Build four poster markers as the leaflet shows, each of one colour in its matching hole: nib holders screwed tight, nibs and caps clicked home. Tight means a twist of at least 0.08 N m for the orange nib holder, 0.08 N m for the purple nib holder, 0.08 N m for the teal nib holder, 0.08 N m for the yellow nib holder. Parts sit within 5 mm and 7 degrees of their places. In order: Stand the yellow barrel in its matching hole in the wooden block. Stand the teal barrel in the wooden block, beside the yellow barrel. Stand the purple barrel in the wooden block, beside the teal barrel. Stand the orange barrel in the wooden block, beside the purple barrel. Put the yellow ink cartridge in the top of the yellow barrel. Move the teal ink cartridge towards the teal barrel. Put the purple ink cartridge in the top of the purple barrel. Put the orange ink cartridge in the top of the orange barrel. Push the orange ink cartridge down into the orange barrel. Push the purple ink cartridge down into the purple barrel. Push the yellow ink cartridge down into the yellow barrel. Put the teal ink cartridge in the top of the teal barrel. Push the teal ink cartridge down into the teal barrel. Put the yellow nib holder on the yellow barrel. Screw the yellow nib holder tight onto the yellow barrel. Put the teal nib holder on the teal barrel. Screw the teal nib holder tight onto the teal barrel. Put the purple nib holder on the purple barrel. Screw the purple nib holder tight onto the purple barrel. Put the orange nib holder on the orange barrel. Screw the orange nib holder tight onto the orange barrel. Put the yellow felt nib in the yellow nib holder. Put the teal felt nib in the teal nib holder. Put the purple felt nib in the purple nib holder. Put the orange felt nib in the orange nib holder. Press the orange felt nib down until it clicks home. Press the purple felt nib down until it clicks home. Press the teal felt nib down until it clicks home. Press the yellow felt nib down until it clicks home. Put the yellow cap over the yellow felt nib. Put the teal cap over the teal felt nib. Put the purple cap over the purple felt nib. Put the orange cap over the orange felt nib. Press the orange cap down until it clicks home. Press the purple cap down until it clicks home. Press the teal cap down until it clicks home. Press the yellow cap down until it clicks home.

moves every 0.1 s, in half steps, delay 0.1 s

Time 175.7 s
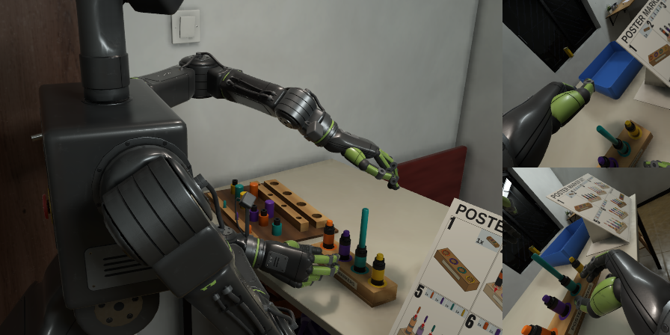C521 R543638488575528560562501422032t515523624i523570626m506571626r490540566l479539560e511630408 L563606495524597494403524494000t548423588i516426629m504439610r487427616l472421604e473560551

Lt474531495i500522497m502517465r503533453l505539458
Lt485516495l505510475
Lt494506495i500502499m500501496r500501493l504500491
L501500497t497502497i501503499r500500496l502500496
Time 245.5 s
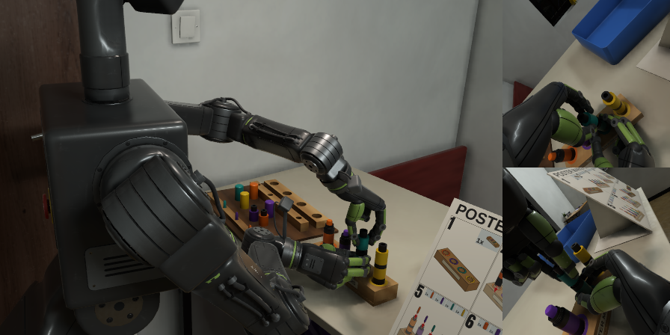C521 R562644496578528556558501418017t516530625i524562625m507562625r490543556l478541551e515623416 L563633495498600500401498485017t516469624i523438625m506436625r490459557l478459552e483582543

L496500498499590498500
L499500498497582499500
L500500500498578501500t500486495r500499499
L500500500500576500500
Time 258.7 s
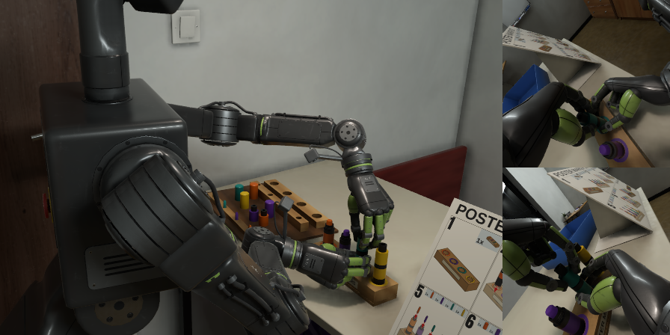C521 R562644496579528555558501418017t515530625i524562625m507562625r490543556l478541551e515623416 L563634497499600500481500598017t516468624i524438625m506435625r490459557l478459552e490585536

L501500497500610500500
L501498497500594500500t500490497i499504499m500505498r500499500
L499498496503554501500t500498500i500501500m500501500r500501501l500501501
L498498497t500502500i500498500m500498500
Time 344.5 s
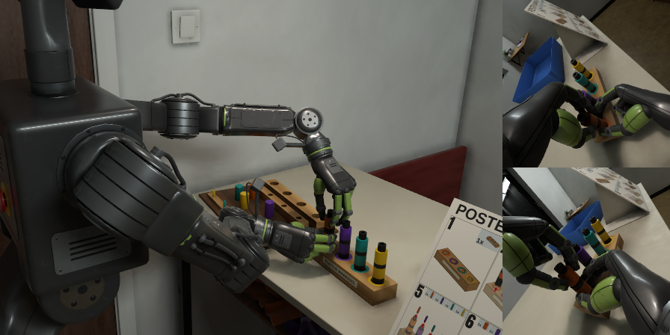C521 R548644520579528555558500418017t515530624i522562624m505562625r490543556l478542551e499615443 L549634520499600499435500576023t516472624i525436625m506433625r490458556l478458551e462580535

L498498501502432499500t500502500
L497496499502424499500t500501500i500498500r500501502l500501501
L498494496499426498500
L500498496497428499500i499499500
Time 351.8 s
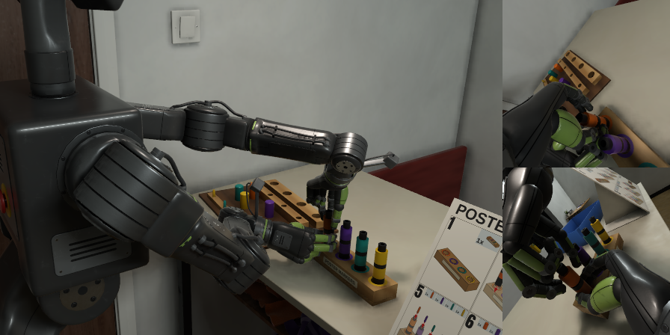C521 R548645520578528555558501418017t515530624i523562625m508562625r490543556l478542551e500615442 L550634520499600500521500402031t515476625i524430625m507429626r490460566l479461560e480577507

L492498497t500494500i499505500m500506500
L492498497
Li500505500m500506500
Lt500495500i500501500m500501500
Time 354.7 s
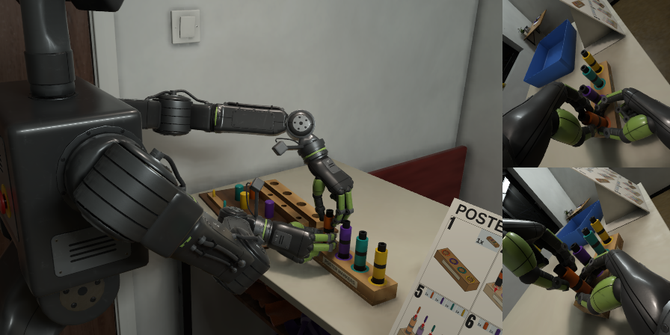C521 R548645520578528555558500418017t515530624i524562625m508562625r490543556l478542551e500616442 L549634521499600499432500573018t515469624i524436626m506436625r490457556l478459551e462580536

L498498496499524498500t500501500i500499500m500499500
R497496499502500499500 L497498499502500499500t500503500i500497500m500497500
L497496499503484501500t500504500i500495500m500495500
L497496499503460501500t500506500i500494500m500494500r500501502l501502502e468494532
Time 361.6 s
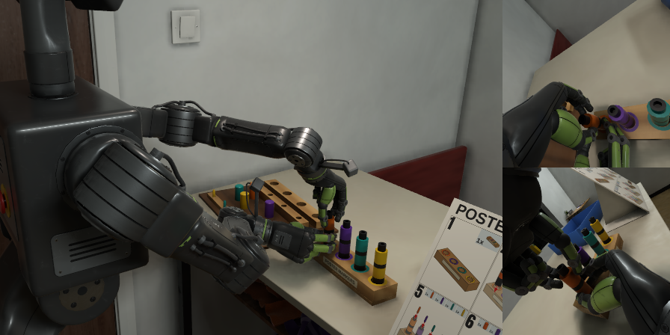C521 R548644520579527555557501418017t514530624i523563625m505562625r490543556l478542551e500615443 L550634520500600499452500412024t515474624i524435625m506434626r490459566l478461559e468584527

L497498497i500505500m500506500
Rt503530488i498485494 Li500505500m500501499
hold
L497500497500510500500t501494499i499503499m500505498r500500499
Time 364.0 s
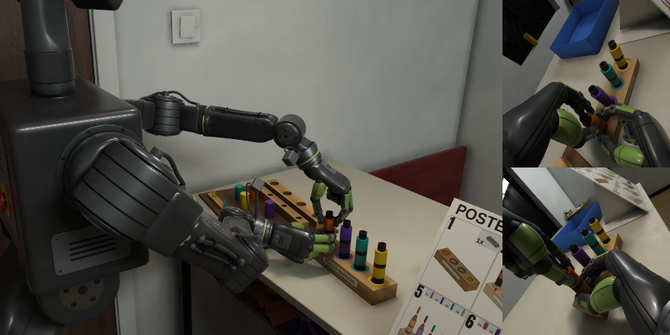C521 R548645520579528555557501418017t516529625i524562624m506561624r490543556l478542551e499615443 L550635520499600499402500521017t517472624i524439625m506441625r490457556l478458551e453581543

L498500494500500500500t494484494i498509497m500506497
L497500497500488500500t496492498i499504499m500503499
L494500500500476500500t501500500i500499500m499500500
L496498500500468500500t501502500i500497500m500498500
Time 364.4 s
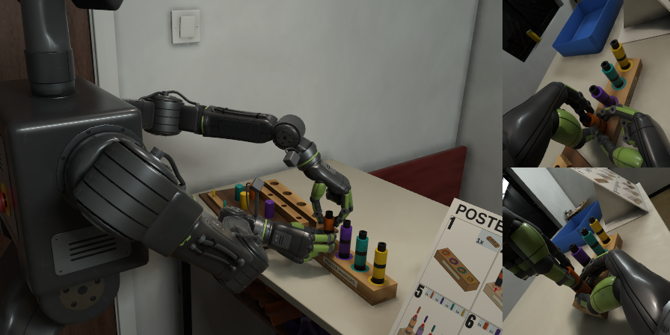C521 R548645520579527555557501418016t516530625i524562624m506561624r490543556l478542551e499615443 L549635521500600499401500512019t517473624i524438625m505440625r490457556l478458551e452581544

L497498497501468502500t501504500i500496500m500496500e504494498
L498498496501474502500t499508500i500490500m501488500r500502502l500501502
L500492496500484500500t498506500i500491500m501487500r500501504l500501503
L499474498500492500500t498502500r500502507l501502506
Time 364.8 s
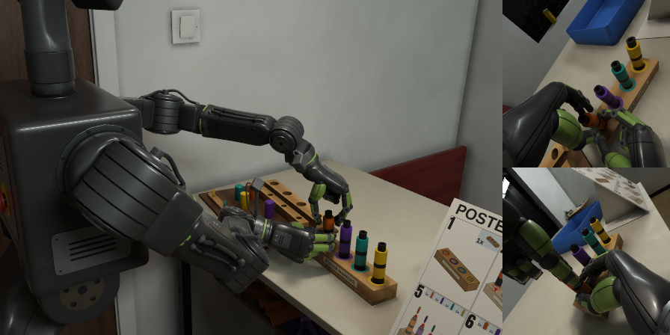C521 R548644520579527555557501418016t515530625i524562624m507561625r490543556l478542551e499615443 L549635521499600499400499493035t517479624i524430625m506430625r490458558l478459552e453580544

L499454498i500498500m500497500l500501504
L499444498t499499500m500501500r500500504
L498446496r500500502l500500502
L499466498r500500502e503476503
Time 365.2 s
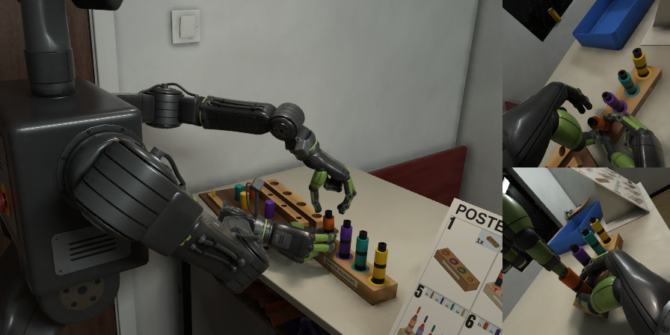C521 R548644520579527555557501418016t514530625i524562624m507561625r490543556l478542551e499615443 L549624521499600499400499491037t515479624i524427625m506427625r490459563l478460557e453575545

Lm500500501e504486500
L499496498r500500502l500500501
Lr500501501
Ll501500501
Ll501501501
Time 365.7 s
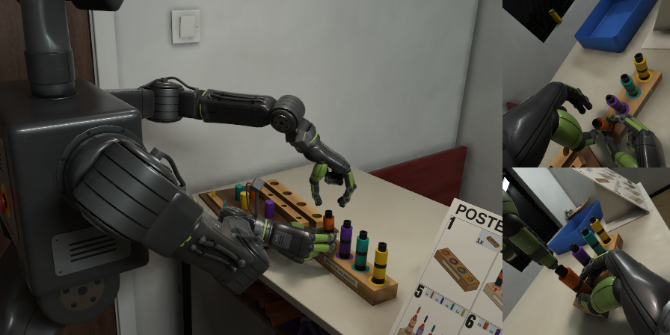C521 R548644520579527555557501418016t515530625i524562624m507561625r490543556l478542551e500615443 L549623521499600499400499491037t515479624i524427625m506427626r490460566l479461559e453573545

Lt500501500i500499500m500501499
Lt499508502i498490502m499510495
Lt500519502i496478502m499525477
Lt500528500i495472499m500526462
Lt500525497i494478496m500516461
Li495488496m501506476
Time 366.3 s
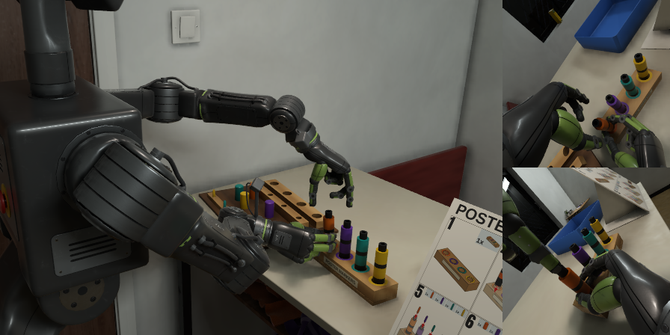C521 R548644520579527555557501418016t515530625i524562624m507561625r490543556l478542551e500615443 L549623521499600499400499491059t515502626i520402626m505454595r490460566l479461559e453573545

Lt500506498m501502490
Lm501501494
Lm500500495
Rt504531487
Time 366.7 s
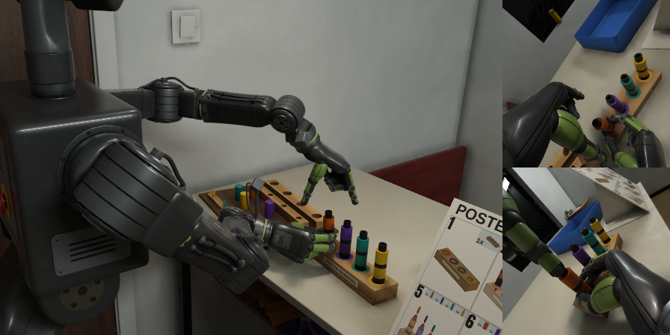C521 R548644520579527555557501418016t515530625i524562624m507561625r490543556l478542551e500615443 L549623521499600499400499491070t515512623i515396624m506457577r490460566l479461559e453573545

Lt500492501i499504501
L493490505500508500500t500484500i499512501
L486480512500518500500t500484498i500512501
L477476522502524499500t500487492i500509499
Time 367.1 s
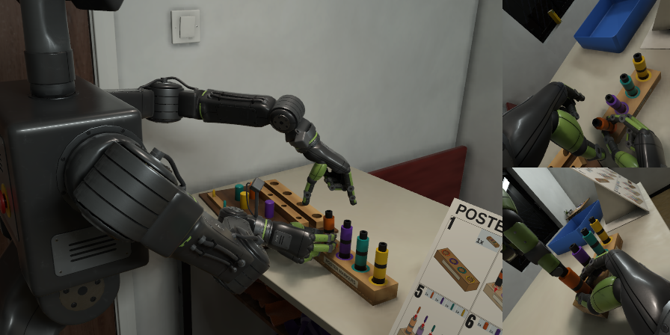C521 R548645520579527555557501418016t515530624i524562624m507561625r490543556l478542551e500615443 L548622522499600499400499496055t515501624i515405626m506457574r490460566l479461559e451573547

L472480526502528499500t501487484i500509490
R502498499 L474492526500526500500t501490486i501511484
R504498500t503525491i498489496m499491497 L480502519499520498500t501488490i501510484
Rt501510498i499496499m500496499 L489506509t501489496i502509490
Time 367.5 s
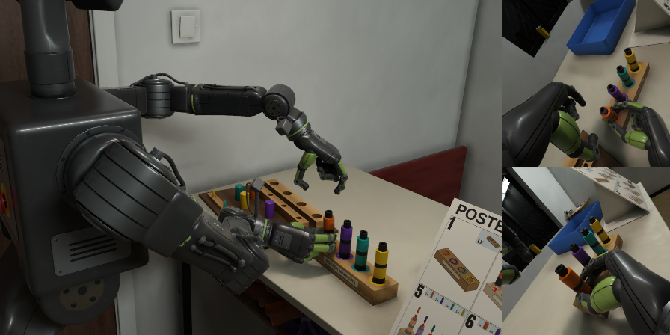C521 R548645520579527555557501418016t515530624i524562625m507561625r490543556l478542551e499615443 L543619527500600500401500514031t516485609i516420614m506457574r490460566l479461559e445573550

Rt500499500i500501500m500501500 L496502500500504500500t501489499i501510497
R499496498t500497500i500503500m500503500 L500496496t501490499i501510499
Rt500496500i500505500m500505500 Lt500494500i501510500
Rt500492499i500509500m500508500r500499502l500499501 Lt500497500i500505500
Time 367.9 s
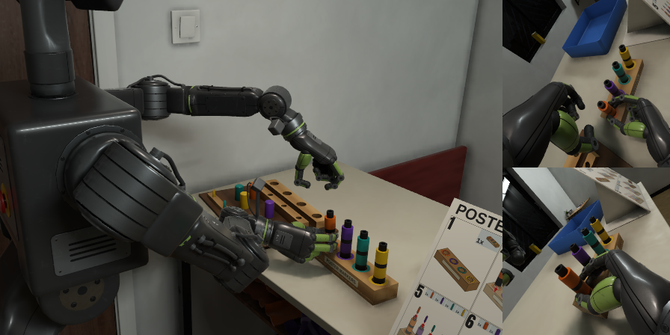C521 R548645521579527555557501418022t515527625i524565625m506564625r490543556l478542551e499615443 L542620528500600499402500518013t517472606i517432608m506457574r490460566l479461559e445574550

Rt500495499i500506500r500498506l501498505 Lt500502500i500501500
Ri500502500r500499505l501498504 Lt500502499i501504498m500500499
Rm500501500r500499503l501498506 Lt500501500i500502500m500499500
Rt500501500r501498504 Lt500498499i500504499
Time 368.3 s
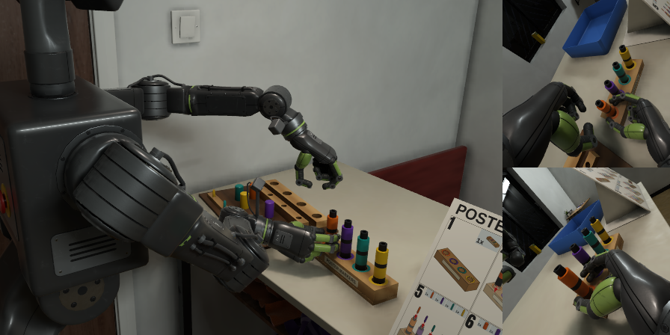C521 R548644521579527555557501418034t515522624i524571625m506571625r490541561l478540555e499615443 L542620528500600499402500518010t517472606i518436607m506457574r490460566l479461559e445574550

Rl500499504 Lt501490496i501509496m500500497r500500498l500499498
R498498496r500499503 Lt500498499i500502499m500500501r499500500l500499500
R496498495 Lt500500501i499497501m500500501l500500501
R487494488r500501501 Li499495503
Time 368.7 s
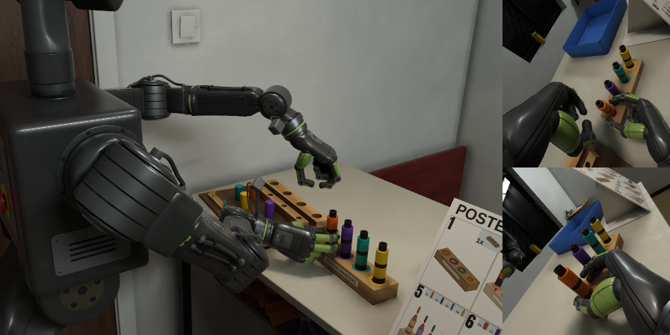C521 R548644521579527556557501418033t515523624i524570625m506571625r490539564l478539559e499615443 L542620528500600499402500518002t518466604i519441605m506457573r490460565l479460558e445574551

R474488478r500501501e510508483 Lt500502502r500500501
R461482462
R457478446r500500501
R474482424500498500500
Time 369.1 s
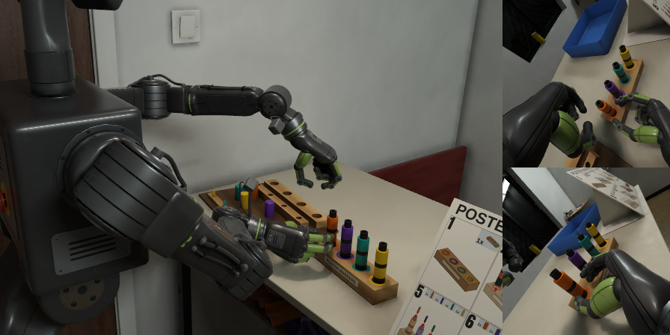C521 R542642515578527556558501418033t515523624i524570625m506571625r490540565l478539559e503619436 L542620528500600499402500518007t517469606i518437608m506456574r490460566l479461560e445574550

R496484411500494500500e537536410
R513488409e524538404
R517490420501496497500e507536411
R515494440e496530431 L499498498
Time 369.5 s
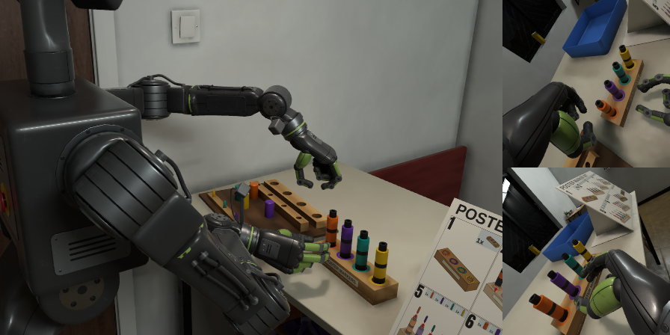C521 R541639497576528558560501420033t515523624i524570625m506571625r490540566l478539559e508627416 L542620528500600499402500518007t517469607i518437608m506456574r490460566l479461560e445574550

R511494457500498500500e491522450
R505496476e491512473
hold
hold
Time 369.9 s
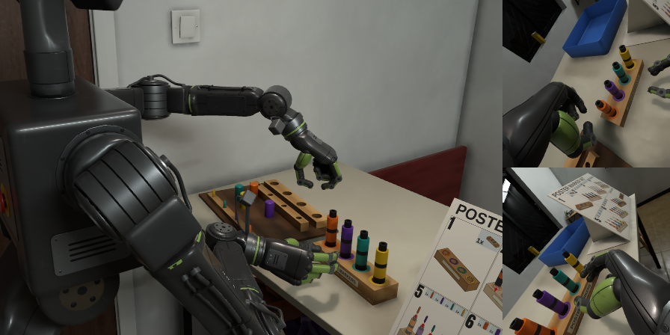C521 R543639490575528559562501421033t515523624i524570625m506571625r490540566l478539559e506630409 L542620528500600499402500518007t517469607i518437608m506456574r490460566l479461560e445574550

hold
hold
R496498502 L496498500 B500499500
R495498504 L493498505 B500497499
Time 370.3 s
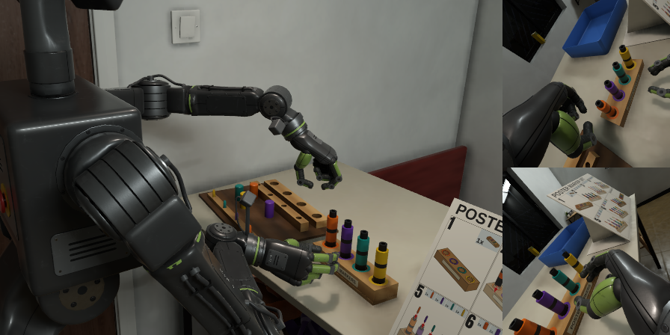C521 R543639490576528559561501421033t515523624i524570625m506571625r490540566l478539559e506630409 L542620528500600499402500518007t517469607i518437608m506456574r490460566l479461560e445574550

R492498507 L490498508 B500495499
R489498511 L489498511 B501492499
R486498514 L484498515501498502500 B501490498
R484498519500498500500 L483498518 B501488498
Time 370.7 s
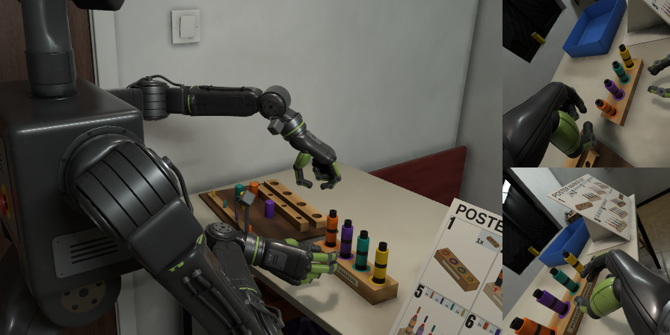C521 R543639490576528559561501421033t515523624i524570625m506571625r490540566l478539559e506630409 L542620528500600500402500518007t517469607i518437608m506456574r490460566l479461560e445574549

R483498522 L480496521 B501487497
R479496524 L478498524 B501486497
R478498524502498499500 L476498525500498500500 B501485497
R478498526e490494528 L476498525 B501485498
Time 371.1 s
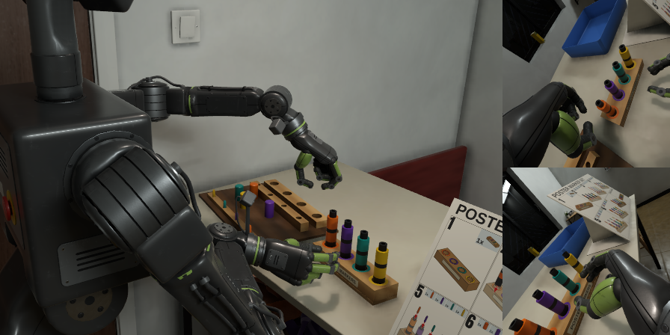C521 R543638490576527559561501421033t515523624i524570625m506571625r490540566l478539559e507630409 L542620528499600500402499517007t517469607i518437608m506456574r490460566l479461560e445574547

R479498526500498500500 L476498525 B501484497
R479498526 L476498525 B501484497
R478498525 L476498525 B501485497
R479498522 L480496524500498500500 B501486497
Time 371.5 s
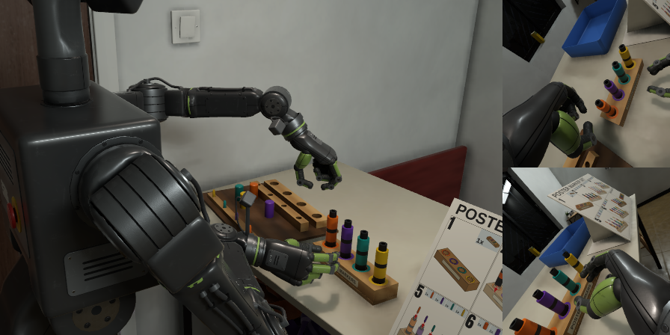C521 R543639490576527559561501421033t515523624i524570625m506571625r490540566l478539559e508629409 L542620528499600500402499518007t517469607i518437608m506456574r490460566l479461560e444574544

R481498521500498500500 L480498524 B501487497
R485498520 L482498519 B500489498
R487498516 L484498513 B500491499
R488498512 L487496510 B500492499
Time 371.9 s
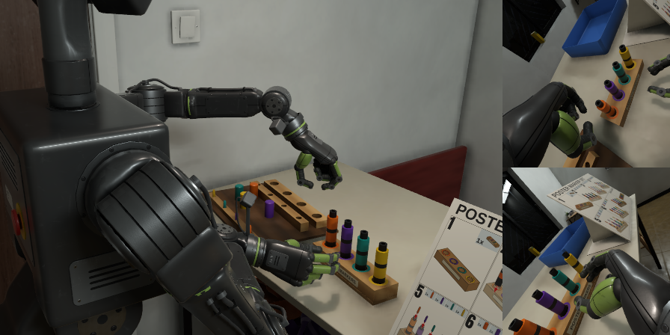C521 R543639490576528559561501421033t515523624i524570625m506571625r490540566l478539559e507628409 L542620528499600499402499518007t517469607i518437608m506456574r490460566l479461560e444574541

R492498506 L491498508 B501494499
R496498502 L497498503 B501497499
R498498501
hold
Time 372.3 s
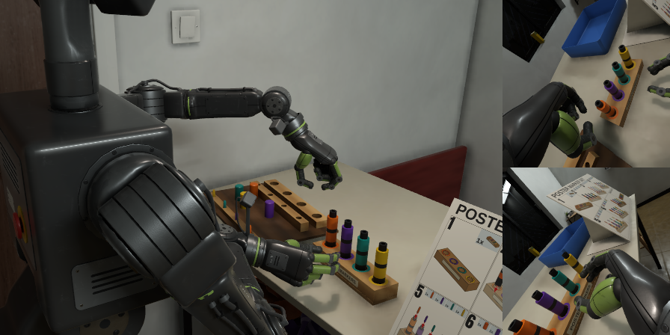C521 R543639490576528559561501421033t515523624i524570625m506571625r490540566l478539559e507628409 L543620528499600499402499518007t517469607i518437608m506456574r490460566l479461560e444575540

hold
L498496496
Le503492501
Re507496501
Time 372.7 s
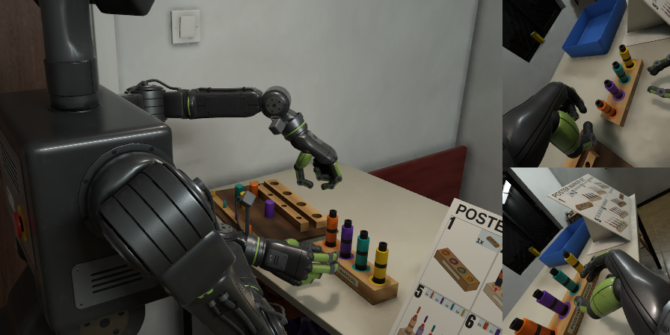C521 R543639490576527559561501421033t515523624i524570625m506571625r490540566l478539559e507628409 L542620528499600499402499518007t517469607i518437608m506456574r490460566l479461560e444574540

hold
hold
hold
hold
L487498510500496500500
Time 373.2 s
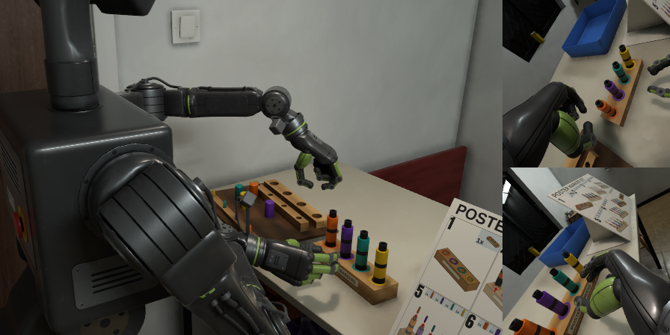C521 R543639490576527559561501421033t515523624i524570625m506571625r490540566l478539559e508628409 L542620528499600499402499518007t517469607i518437608m506456574r490460566l479461560e444573540

L472500525500492500500
L454500544500486500500
L442502556500482500500
L433504567500478500500
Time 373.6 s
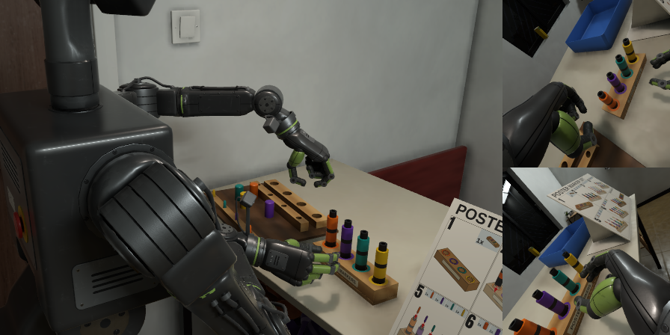C521 R543639490576528559561501421033t515523624i524570625m506571625r490540566l478539559e508628409 L535621536499600499401499510007t517469607i518437608m506456574r490460566l479461560e435573543

L430506570500478500500
L430506570500478500500e433490506
L430510570501478502500
L430510570501478502500
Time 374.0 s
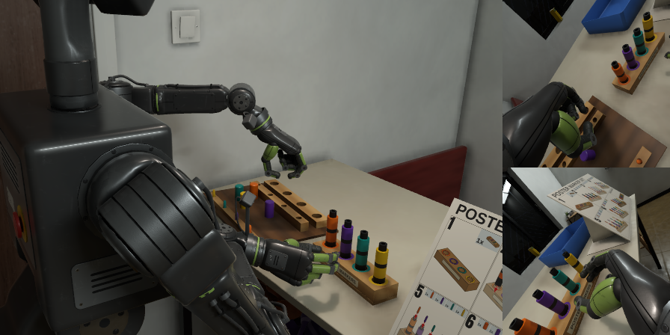C521 R543638490576527559561501421033t515523624i524570625m506571625r490540566l478539559e508628409 L520622551500600499400500493007t517469607i518437608m506456574r490460566l479461560e420572544

L430512570500476500500
L430512570502476499500
L428516571502478499500
L430518570500478500500
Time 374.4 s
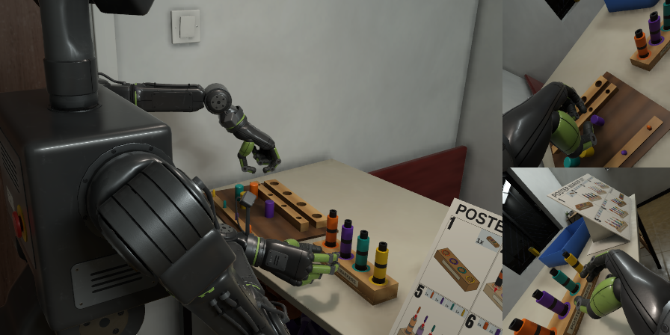C521 R543639490576528559561501421033t515523624i524570625m506571625r490540566l478539559e508628409 L505626567500600499403500476007t517469607i518437608m506456574r490460566l479461560e408571543

L432522569500478500500
L434526568501476502500
L433530567501476502500
L436538563500478500500
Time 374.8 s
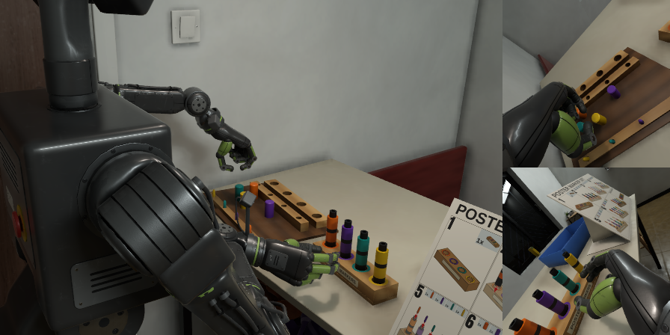C521 R543639490576528559561501421033t515523624i524570625m506571625r490540566l478539559e508628409 L491631582499600499408499460007t517469607i518437608m506456574r490460566l479461560e401571541

L441546559502478499500
L451554548502480499500
L464558533500482500500e504508500
L481550517501486502500
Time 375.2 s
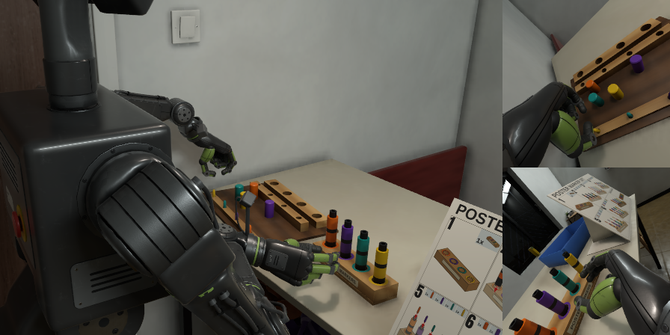C521 R543639490576528559561501421033t515523624i524570625m506571625r490540566l478539559e508628409 L479643595500600499416499446007t517469607i518437608m506456574r490460566l479461560e399573541

L493536505503492501500
L497520499
hold
hold
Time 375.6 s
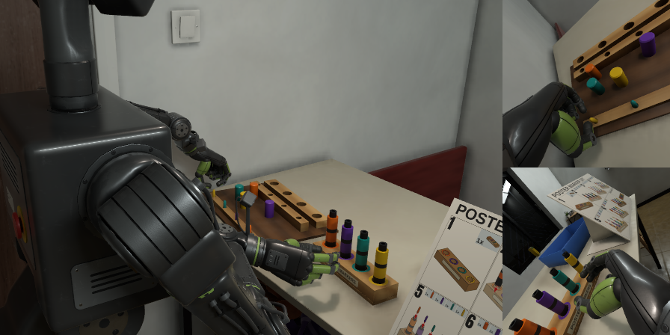C521 R543639490576528559561501421033t515523624i524570625m506571625r490540566l478539559e508628409 L477650596499600499419499442007t517469607i518437608m506456574r490460566l479461560e401574541

hold
hold
hold
L503494497
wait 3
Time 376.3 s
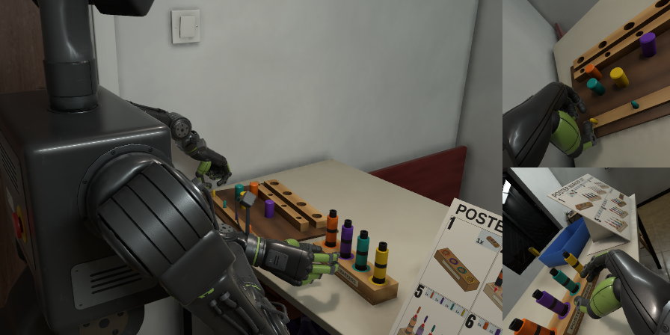C521 R543639490576528559561501421033t515523624i524570625m506571625r490540566l478539559e508628409 L477650596499600500419499442007t517469607i518437608m506456574r490460566l479461560e401574541

L498506496
L498514496
L499520498
L499522498t500495500i500505500
L498516496500498500500
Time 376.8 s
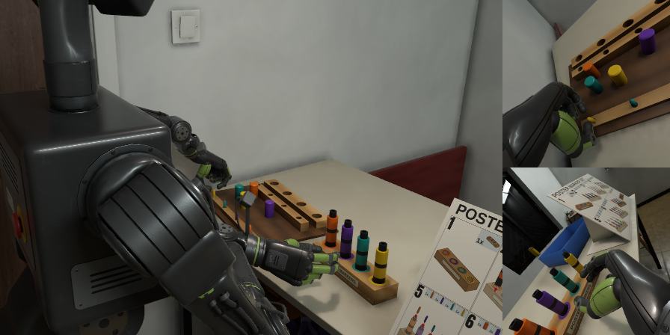C521 R543639490576528559561501421033t515523624i524570625m506571625r490540566l478539559e508628409 L477653596499600499419499442007t517469607i518437608m506456574r490460566l479461560e402576541

L498506496i501505500
L498500496t500498500i501505500
Li501505500
L501498497t500499500i500505500
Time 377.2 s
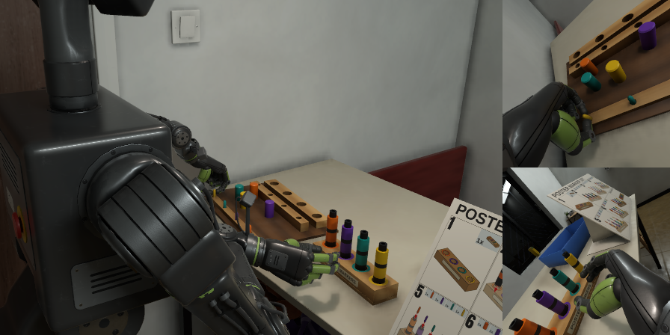C521 R543639490576528559561501421033t515523624i524570625m506571625r490540566l478539559e508628409 L477655596500600499419499441000t517464607i519443608m506456574r490460566l479461560e402577541

Lt500500498i500502498r500500499
Lt501497497i501503497m500500497r500500497l500500498
Lt501494496i501505496l501500497
Lt501495497m500500497r500500497
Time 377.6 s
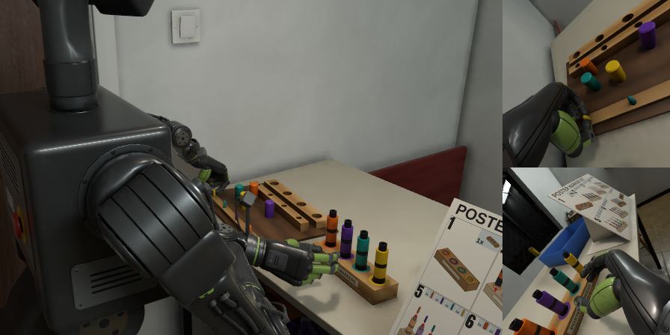C521 R543639490576528559561501421033t515523624i524570625m506571625r490540566l478539559e508628409 L477655596500600499419499441000t518464605i519445607m506456573r490460565l478461559e403577541

Lt501494498i501506498m500500497r500500497l501499497
L498486496m500500497r500500497
L498466496m500500497r500500497l500500498
L510444487500502500500t501494497m500500497r500500497l500500498
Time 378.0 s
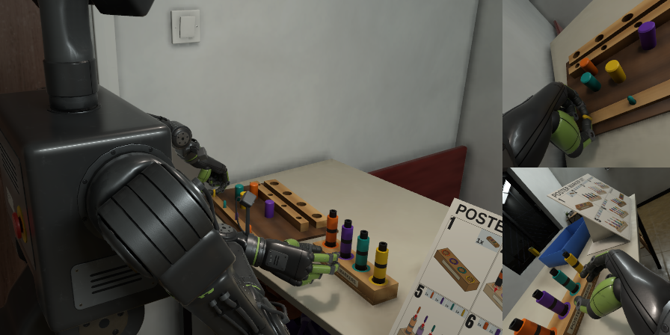C521 R543639490576528559561501421033t515523624i524570625m506571625r490540566l478539559e508628409 L477654596499600499419499441000t518464606i519446608m506456569r490460561l479460555e401576541

L525428467
L542428447499504498500i501507496m500500497r500499497l500499498
L553438433
L563450424502504499500m500500497l500499498
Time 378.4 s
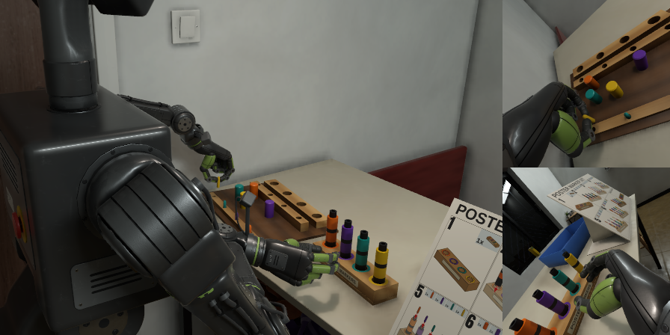C521 R543639490576527559561501421033t515523624i524570625m506571625r490540566l478539559e508628409 L484640589500600499418500443000t518464606i520446608m506456565r490460558l478460553e399572541

L568458420
L567464418500502500500m500499498r500499499l500499499
L567468418500504500500e539498509
L570472417
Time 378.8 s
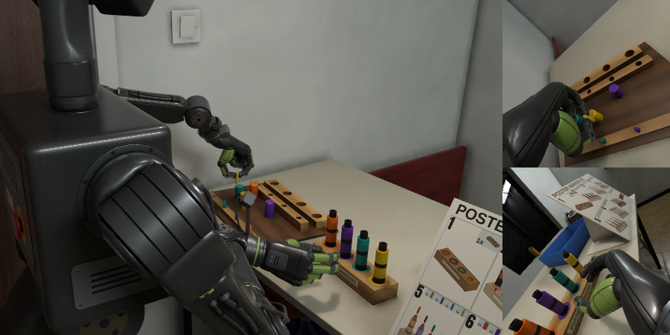C521 R543639490576528559561501421033t515523624i524570625m506571625r490540566l478539559e508628409 L498632572500600500417500445000t518464606i520446608m506456563r490459557l478459551e405572542

L570474415499504498500r500498499
L568476416499504498500
L568478416500504500500
L570480415500504500500
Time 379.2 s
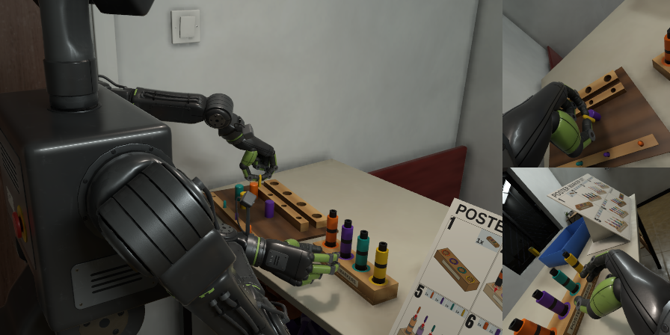C521 R543639490576528559561501421033t515523624i524570625m506571625r490540566l478539559e508628409 L513627554501600500415501447000t518464606i520446608m506455562r490457556l478458551e417574544

L570482415e572506499
L570482415502504499500e576506495
L570484415e583504490
L570486415501504497500
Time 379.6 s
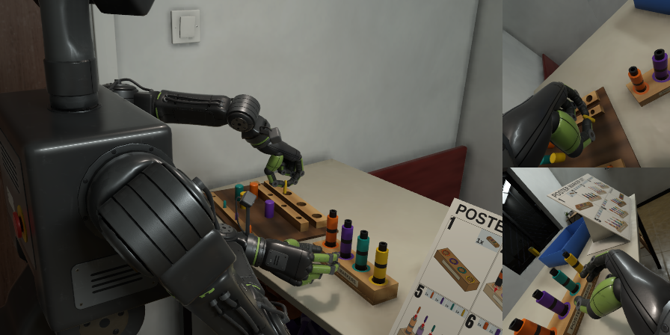C521 R543639490576528559561501421033t515523624i524570625m506571625r490540566l478539559e508628409 L528624537501600501414501449000t518464606i520446608m506455562r490457556l478458551e434575542

L570486415
L570488415500504500500
L570488415502504499500
L570490415e589500459
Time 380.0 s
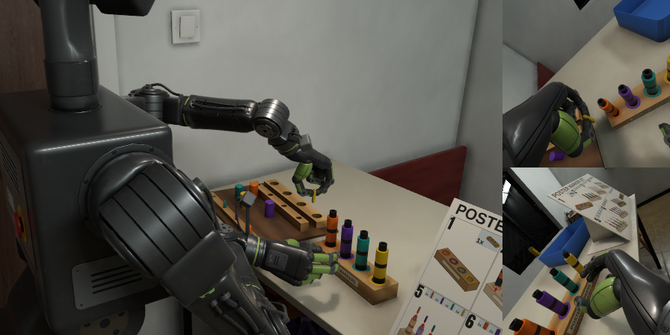C521 R543639490576528559561501421033t515523624i524570625m506571625r490540566l478539559e508628409 L544622519501600501413502452000t518464606i520446608m506455562r490457556l478458551e453577536

L569492413501502497500e586498453
L570494415500504500500e582498449
L570498415500504500500e579502441
L567502418501504497500e574498439
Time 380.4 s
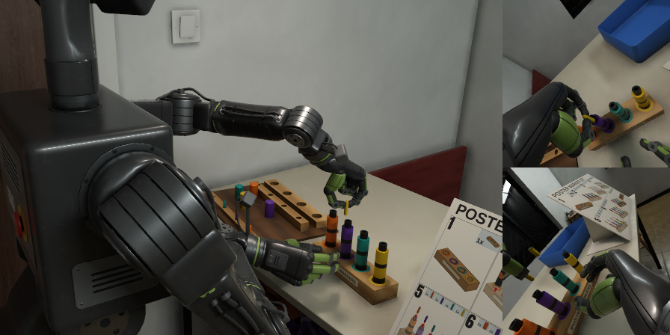C521 R543639490576528559561501421033t515523624i524570625m506571625r490540566l478539559e508628409 L559621501502600501411502454000t518464606i520446608m506455562r490457556l478458551e472576525

L560506423
L548514440
L528522464500502500500
L511522484
